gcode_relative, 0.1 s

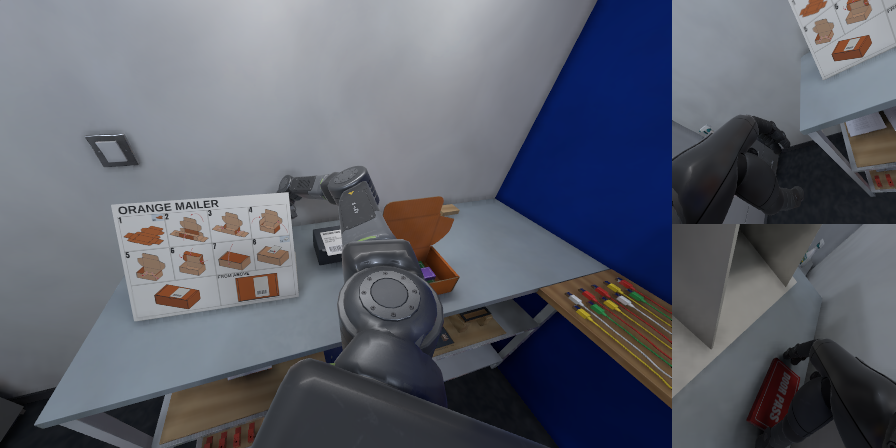R 479 -622 869, 11 -11 -99, 80 60 3, 96, tips 15 -13 122, 24 105 124, 6 106 125, -10 40 67, -22 39 59. L 446 86 981, 15 -10 -98, -81 56 -18, 52, tips 15 -13 124, 24 -80 125, 6 -80 125, -10 -40 66, -21 -39 60. Base. Head -71 36. Camera 35 -85 1415, 25 -76 -60, -95 -33 3

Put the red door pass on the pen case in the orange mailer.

T1 G91 G1 X-0.2 Y-0.2 Z-2.1
T2 G91 G1 X0.0 Y0.0 Z0.0 A0.0 B0.0 C0.0 S52.5
